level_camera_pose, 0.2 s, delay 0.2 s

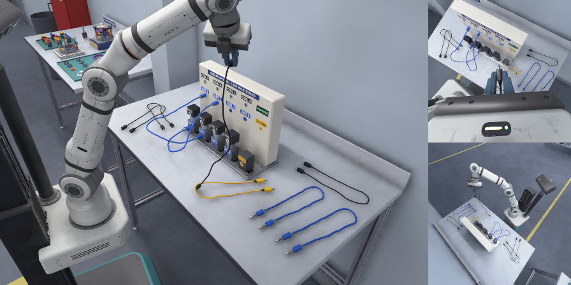R 47 330 846, 14 87 47, 95 0 -30, 13. Base. Camera 811, 0 58 81, 100 0 0
R512582462514587547595500470013 B500500500

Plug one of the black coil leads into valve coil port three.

R512571462514587547595501470000
